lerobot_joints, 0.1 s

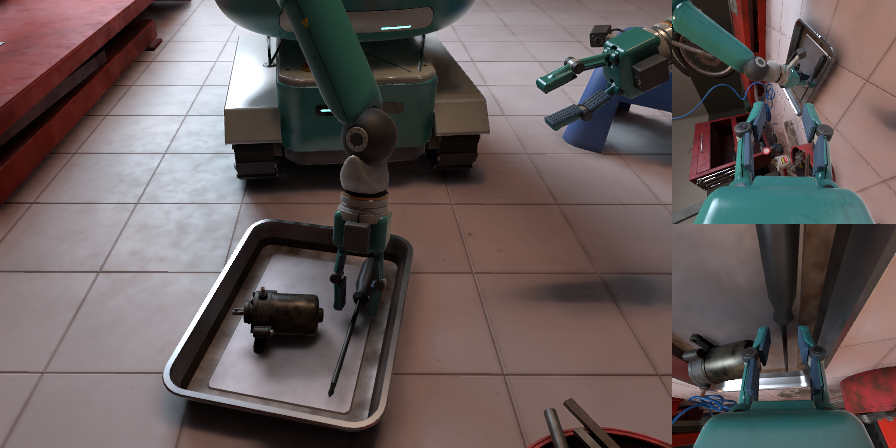R joints -7 102 44 -57 31 73, 633 -46 33, 29 -8 -95, 33 94 2, 36. L joints 31 63 74 42 72 -52, 536 224 280, 8 -90 -42, -4 42 -91, 48. Torso joints 18. Camera 1184 -122 566, -81 7 -58, 9 100 0
{"right_j1.pos": -7.3, "right_j2.pos": 102.4, "right_j3.pos": 43.7, "right_j4.pos": -57.3, "right_j5.pos": 31.5, "right_j6.pos": 73.1, "right_grip.pos": 38, "left_j1.pos": 31.1, "left_j2.pos": 63.4, "left_j3.pos": 73.6, "left_j4.pos": 42.5, "left_j5.pos": 71.7, "left_j6.pos": -51.6, "left_grip.pos": 50, "t1.pos": 17.8}

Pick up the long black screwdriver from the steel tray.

{"right_j1.pos": -6.5, "right_j2.pos": 104.8, "right_j3.pos": 39.8, "right_j4.pos": -55.1, "right_j5.pos": 31.3, "right_j6.pos": 70.2, "right_grip.pos": 38, "left_j1.pos": 31.1, "left_j2.pos": 63.5, "left_j3.pos": 73.6, "left_j4.pos": 42.5, "left_j5.pos": 71.8, "left_j6.pos": -51.6, "left_grip.pos": 50, "t1.pos": 17.9}
